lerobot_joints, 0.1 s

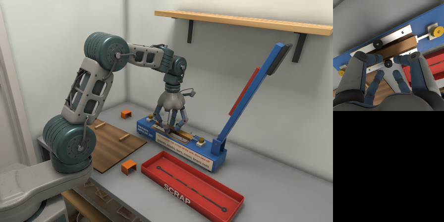R joints 15 -6 23 90 1 68 154, 627 -106 107, 0 0 -100, -96 -29 0, 44, tips 0 -33 157, 30 0 156, 0 30 157, -30 0 156. Torso joints 585. Base. Camera -69 -572 587, 74 51 -44, 60 -80 6
{"j1.pos": 14.8, "j2.pos": -6.1, "j3.pos": 22.5, "j4.pos": 90.1, "j5.pos": 0.6, "j6.pos": 67.5, "j7.pos": 153.8, "grip.pos": 27, "thumb_x.pos": 0.0, "thumb_y.pos": -32.6, "thumb_z.pos": 156.8, "index_x.pos": 30.3, "index_y.pos": 0.0, "index_z.pos": 156.2, "middle_x.pos": 0.0, "middle_y.pos": 30.1, "middle_z.pos": 156.6, "ring_x.pos": -30.0, "ring_y.pos": 0.0, "ring_z.pos": 156.3, "t1.pos": 584.9, "forward.pos": 0.0, "left.pos": 0.0, "turn_left.pos": 0.0}

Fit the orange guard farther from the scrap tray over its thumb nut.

{"j1.pos": 14.4, "j2.pos": -7.0, "j3.pos": 21.9, "j4.pos": 88.6, "j5.pos": 0.7, "j6.pos": 69.7, "j7.pos": 150.4, "grip.pos": 35, "thumb_x.pos": 0.0, "thumb_y.pos": -38.1, "thumb_z.pos": 157.7, "index_x.pos": 38.1, "index_y.pos": 0.0, "index_z.pos": 157.2, "middle_x.pos": 0.0, "middle_y.pos": 37.6, "middle_z.pos": 157.6, "ring_x.pos": -37.8, "ring_y.pos": 0.0, "ring_z.pos": 157.3, "t1.pos": 585.0, "forward.pos": 0.0, "left.pos": 0.0, "turn_left.pos": 0.0}
